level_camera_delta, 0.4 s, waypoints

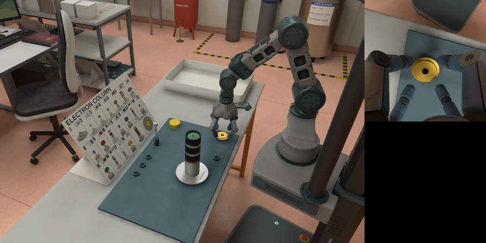R 186 838 1064, 0 100 0, -80 0 -60, 62, tips 0 -41 157, 42 0 157, 0 41 157, -42 0 157. Camera 890, 0 59 80, 100 0 0

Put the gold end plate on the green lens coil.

R500524499500500500489t500506500i496500500m500494500r506500500
